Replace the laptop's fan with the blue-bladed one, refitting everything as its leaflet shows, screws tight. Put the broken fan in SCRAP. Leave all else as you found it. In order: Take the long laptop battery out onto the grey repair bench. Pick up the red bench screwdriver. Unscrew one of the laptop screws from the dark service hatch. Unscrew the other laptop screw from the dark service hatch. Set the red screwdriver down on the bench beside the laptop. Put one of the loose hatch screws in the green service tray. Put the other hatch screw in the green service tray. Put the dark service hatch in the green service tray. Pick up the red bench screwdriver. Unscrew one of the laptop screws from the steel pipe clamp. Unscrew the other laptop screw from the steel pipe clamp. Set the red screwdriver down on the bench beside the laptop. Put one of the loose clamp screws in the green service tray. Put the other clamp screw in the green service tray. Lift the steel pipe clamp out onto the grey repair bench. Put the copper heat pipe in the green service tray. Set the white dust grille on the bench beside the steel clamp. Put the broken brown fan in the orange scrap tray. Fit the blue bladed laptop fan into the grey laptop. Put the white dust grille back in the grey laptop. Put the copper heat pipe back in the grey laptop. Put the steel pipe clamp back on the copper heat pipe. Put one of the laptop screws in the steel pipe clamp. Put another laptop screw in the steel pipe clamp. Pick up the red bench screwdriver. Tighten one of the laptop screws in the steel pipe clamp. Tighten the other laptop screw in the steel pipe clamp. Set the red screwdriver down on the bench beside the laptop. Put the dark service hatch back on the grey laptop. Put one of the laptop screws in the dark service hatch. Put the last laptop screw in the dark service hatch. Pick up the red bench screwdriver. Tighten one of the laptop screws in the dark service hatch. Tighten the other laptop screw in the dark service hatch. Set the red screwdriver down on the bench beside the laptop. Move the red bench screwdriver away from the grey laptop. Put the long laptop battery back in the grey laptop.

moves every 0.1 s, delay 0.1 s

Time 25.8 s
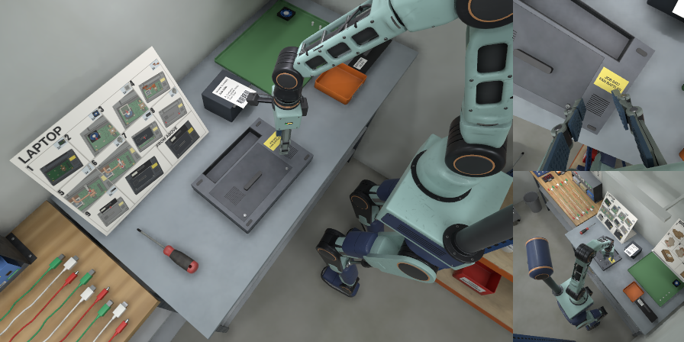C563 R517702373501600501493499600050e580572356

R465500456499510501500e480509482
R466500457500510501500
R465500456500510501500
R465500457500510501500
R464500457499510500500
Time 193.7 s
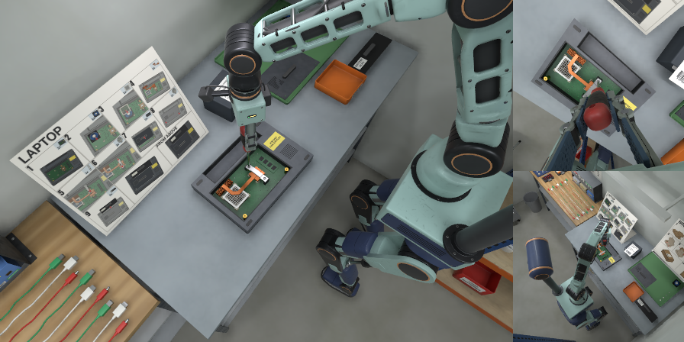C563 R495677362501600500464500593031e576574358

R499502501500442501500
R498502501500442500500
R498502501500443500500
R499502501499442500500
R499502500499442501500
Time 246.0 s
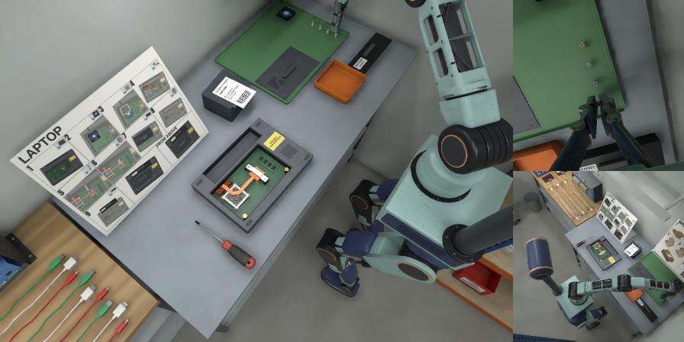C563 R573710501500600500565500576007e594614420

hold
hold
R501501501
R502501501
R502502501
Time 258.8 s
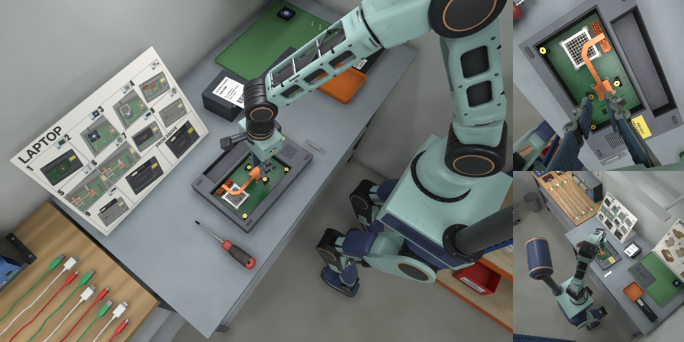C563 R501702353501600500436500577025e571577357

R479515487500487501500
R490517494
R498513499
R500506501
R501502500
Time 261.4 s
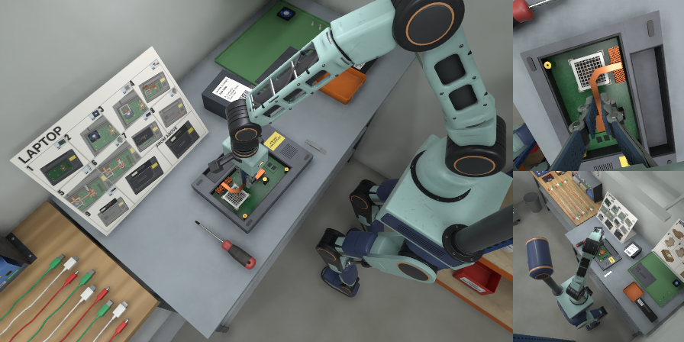C563 R494709349500600500424500566009e562583357

R518484543499513500500
R521493549500516500500
R521499550500517499500
R521500551500517499500
R522500552500517500500
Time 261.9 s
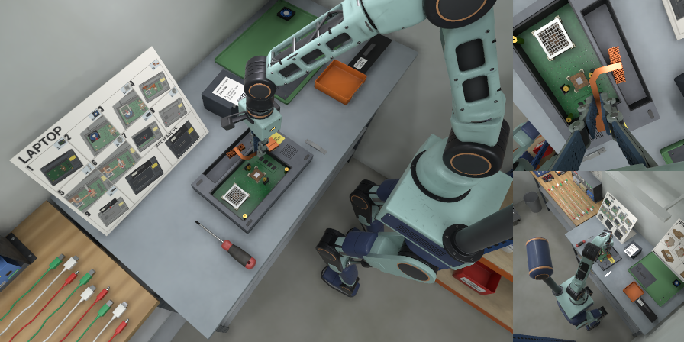C563 R503702371500600500443500582009e572578363

R522500551501517500500
R521500550501516499500
R520499550501516500500
R521500551501516500500
R522499551501516500500
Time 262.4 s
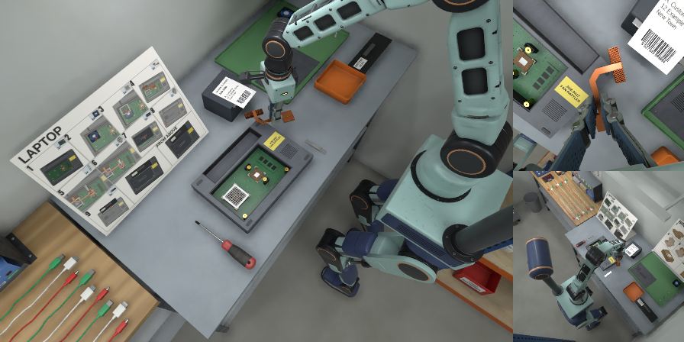C563 R515702399500600500471500596009e578577371

R521500551500516500500
R521500550500516500500
R521500551501516500500
R521500550501516500500
R522500551501517500500
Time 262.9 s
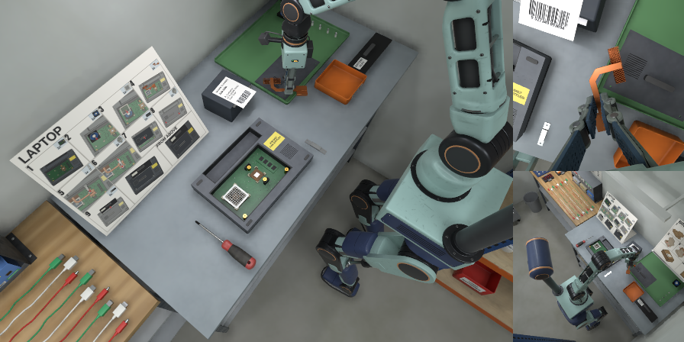C563 R527702427500600500501500600009e581580381

R521500551501516500500
R521499551501516500500
R521499550500516500500
R521500551500516500500
R521501551501517500500
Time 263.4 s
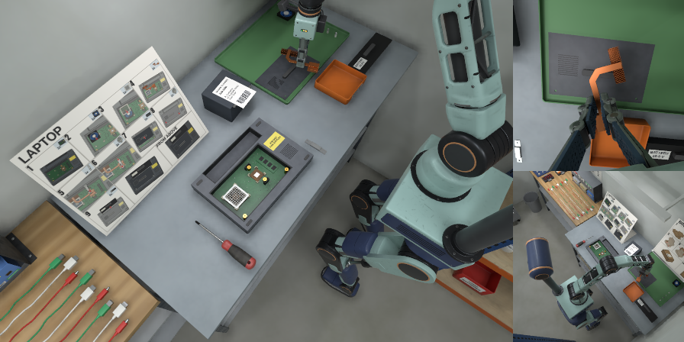C563 R539702454500600499532500595009e582587393

R521502551501518500500
R520504549501518500500
R517513542501514500500
R514523532501509500500
R507525517
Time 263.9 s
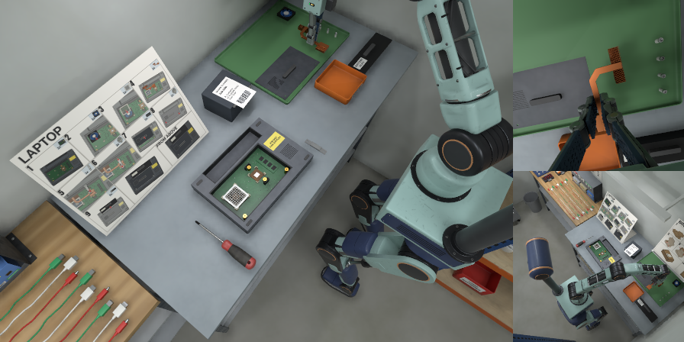C563 R550705481500600499559501581009e583601407

R502520506
R500511500
R500503499501500500500
hold
hold
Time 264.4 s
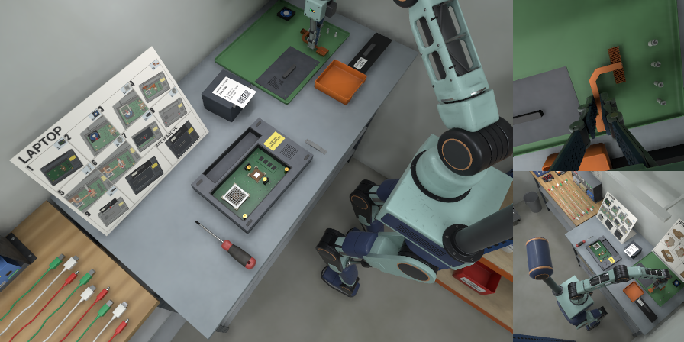C563 R552713485500600500562500579009e583607411

hold
R499500500
hold
R500502500
R500504500
R500505500
R500505500
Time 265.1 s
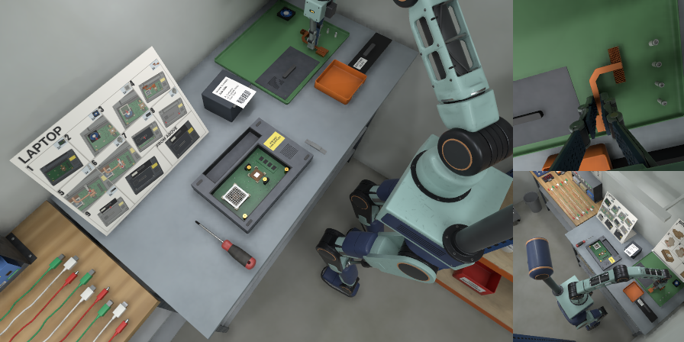C563 R552714485500600500562500579009e583608411

R500505500
R500499500
hold
hold
hold
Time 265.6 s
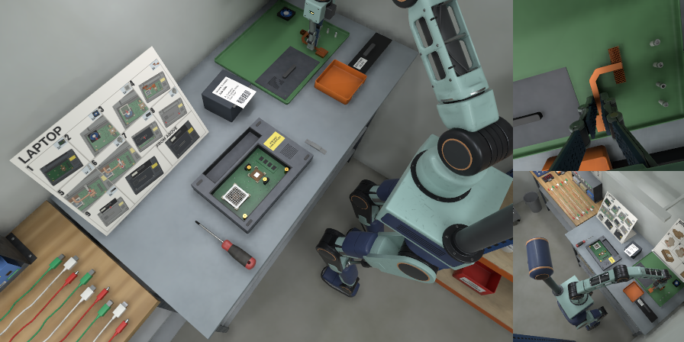C563 R551715485500600500562500579009e582608412

hold
hold
R500500500500500500516
hold
hold
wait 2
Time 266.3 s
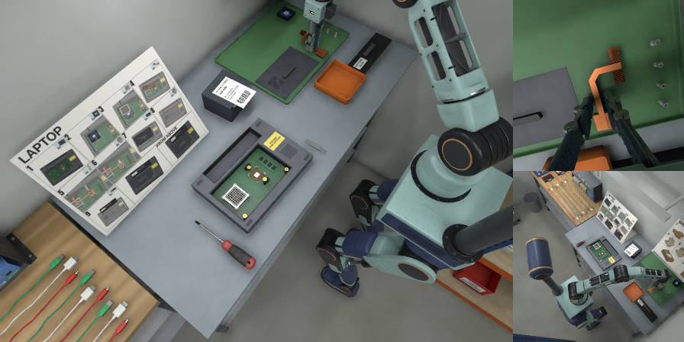C563 R551715485500600500562500579026e582608412

hold
R500497500
R500487500
R498477496500499500536
R493472484500496500500
R487474470500493500500
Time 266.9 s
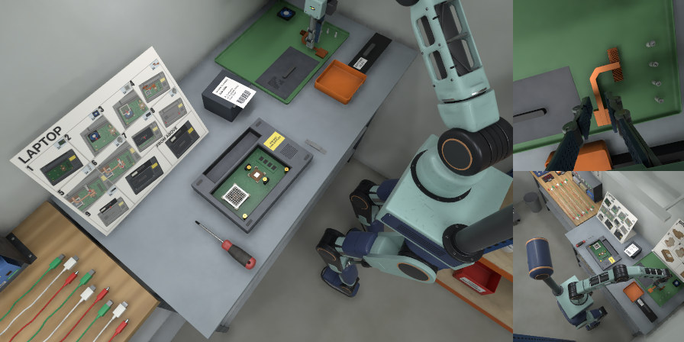C563 R551709485500600500561500579027e583605410

R481483459500488500500
R479493452499484500500
R478499450499484500500
R478499450499485500500
R478499450499485499500
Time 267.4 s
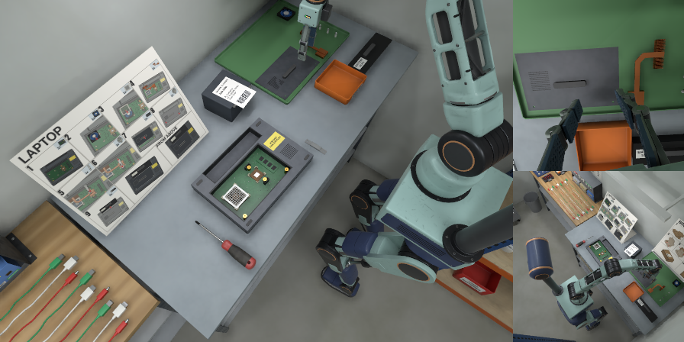C563 R541702463500600500542500591062e582591397

R478500451500485499500
R478500451500485500500
R477500450499485500500
R478500451499485500500
R477500450499485500500
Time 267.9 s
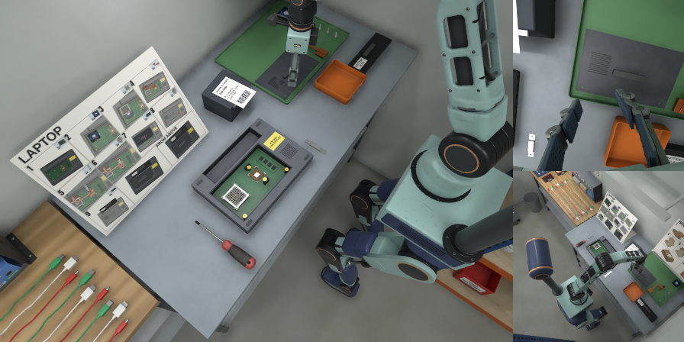C563 R529702436500600501515499599062e580582384

R478499450499485500500
R478500451499486500500
R478500450499485500500
R478500451500485500500
R477500450500485500500
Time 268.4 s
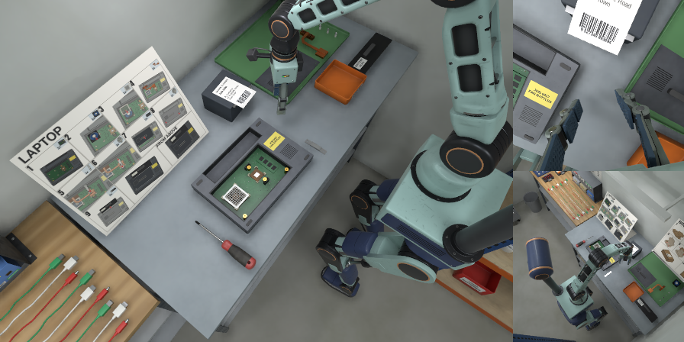C563 R517702409500600500487500599062e578579374

R477500450499485500500
R478500450499485500500
R478500450500485500500
R478500450500485500500
R477500451499485500500
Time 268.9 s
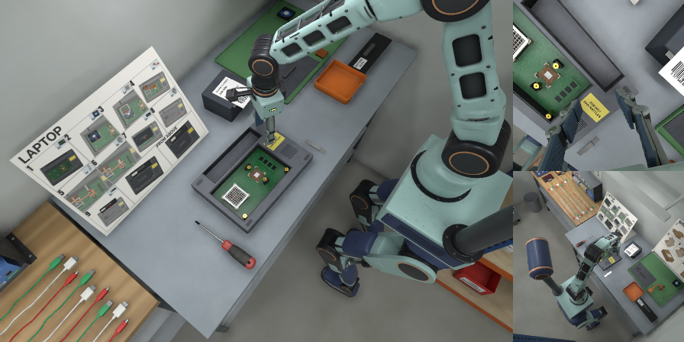C563 R505702381500600500459500591062e572578365

R478500451499486500500
R478500450500485501500
R478501450500484501500
R478503452499485500500
R479509456499487500500
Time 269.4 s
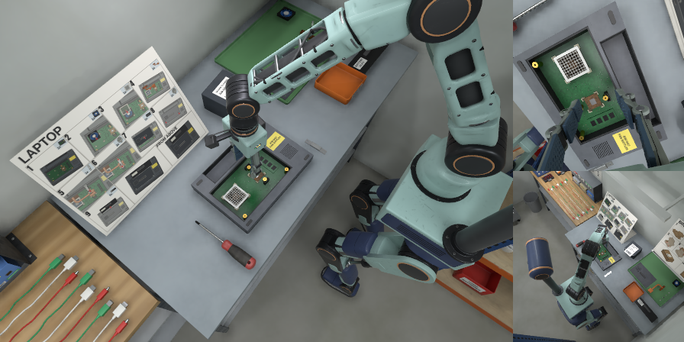C563 R492702354500600501435500576062e564582358

R483514463500490501500
R492517480500495501500
R498516495
R500509501
hold
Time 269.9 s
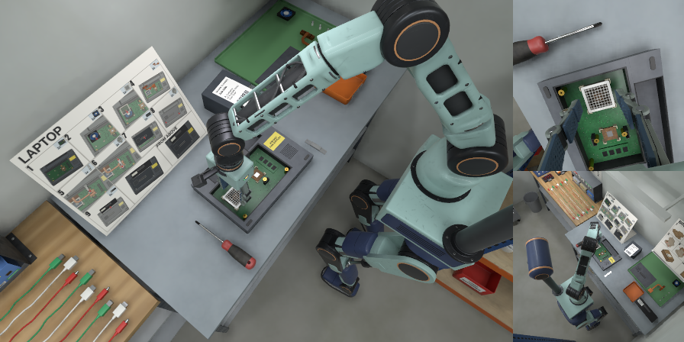C563 R485709339500600500424500565062e555588353

R500500500
hold
hold
R501505500
R502509500
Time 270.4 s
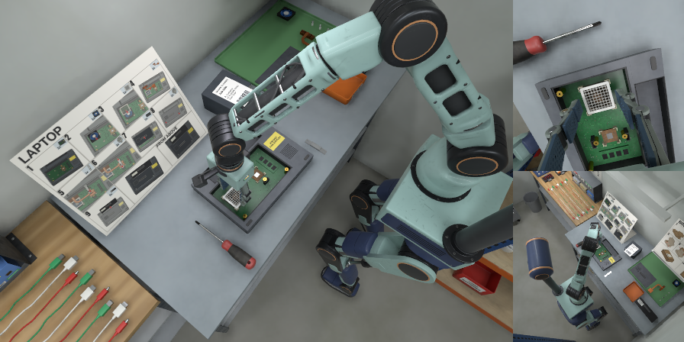C563 R485710339500600500425500566062e555588354

R501510500
R500507500
R500504500
hold
hold
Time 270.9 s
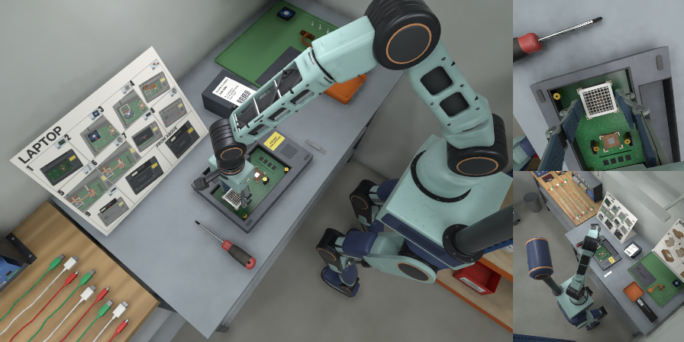C563 R486714339500600500425500566062e554590354

R500500500500500500489
hold
hold
hold
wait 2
R500489500
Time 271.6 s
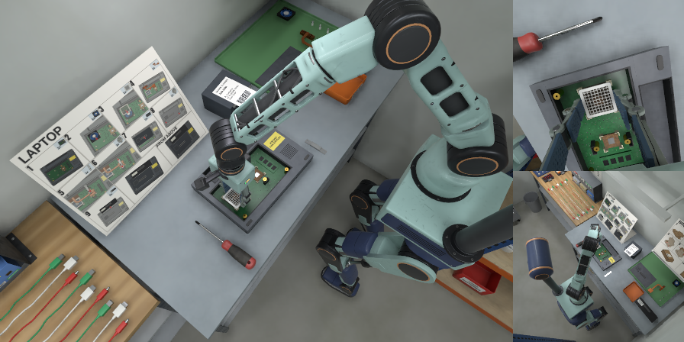C563 R486714339500600500425500566053e554590354

R502478503
R510473514500499500500
R520476526
R526484536
R531493542500499499500
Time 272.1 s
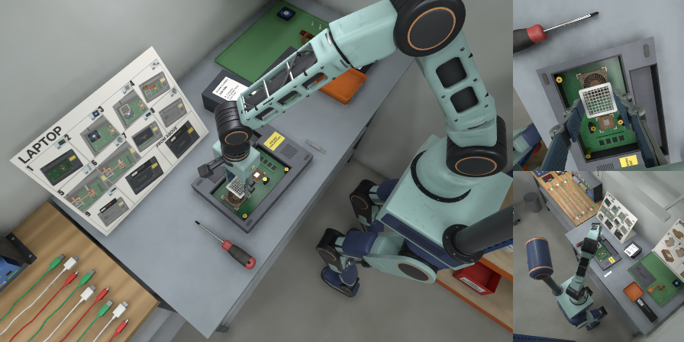C563 R490704345499600500424499565053e562583356

R533499544
R533500544500499499500
R533500544500499500500
R533500544500499500500
R533500544500499499500
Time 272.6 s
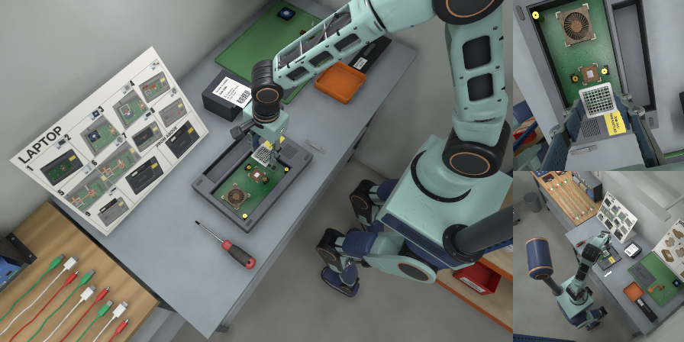C563 R507702368499600500423500564053e576576363

R532500543500499499500
R532503544500499499500
R531508542
R524521532500499500500
R516531521
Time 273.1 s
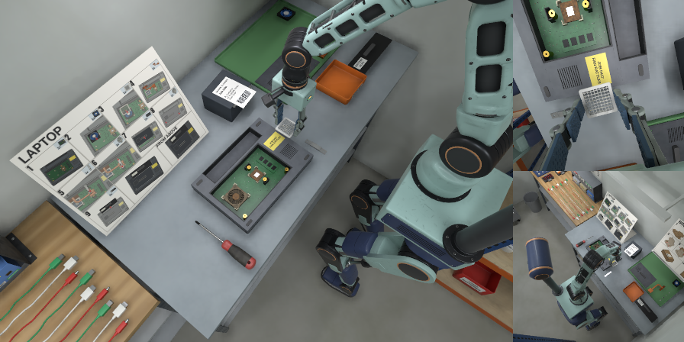C563 R525703392500600499422500562053e586574370

R507529510
R502521503
R500511500
hold
hold
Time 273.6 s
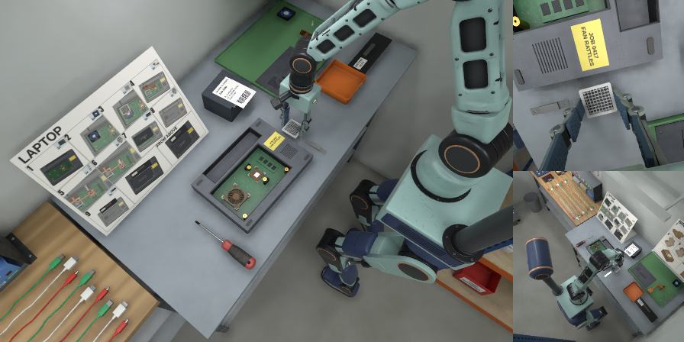C563 R530716398500600499421500562053e582578377

hold
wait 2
R500501500
R500503500
R500505500
R500505500
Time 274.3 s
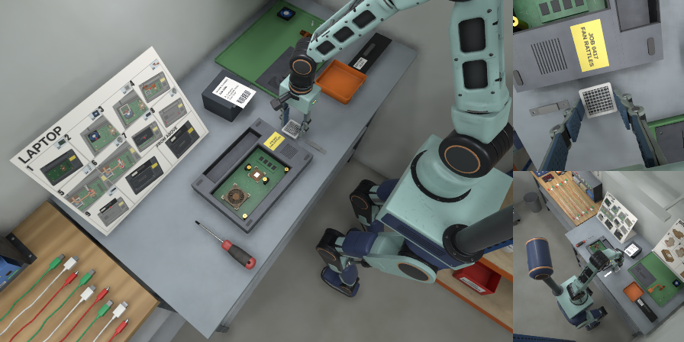C563 R529717398500600500421500562053e581578377

R500505500
R501506500
R500500500
hold
hold
